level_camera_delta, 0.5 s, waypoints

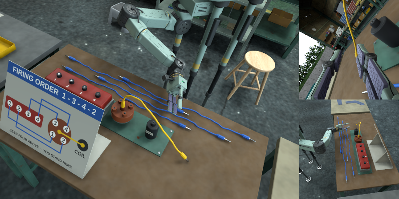R 213 760 615, -9 5 -99, -53 84 9, 32. Base. Camera 1742, 10 76 64, 99 -13 0

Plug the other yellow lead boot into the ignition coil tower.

R572536387542549505500 B500500500
